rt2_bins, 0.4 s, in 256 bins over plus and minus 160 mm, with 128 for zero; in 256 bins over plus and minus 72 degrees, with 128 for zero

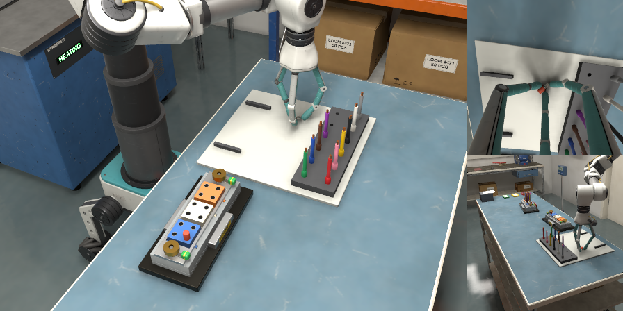R 533 -52 20, 0 0 -100, 93 -36 0, 19, tips 0 -15 199, 16 9 199, -13 7 199. Base. Camera 868 -935 754, -37 64 -67, 89 46 -5

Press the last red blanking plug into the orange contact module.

0 128 128 151 128 128 135 224 128 126 128 127 128 128 126 129 128 128 128 128
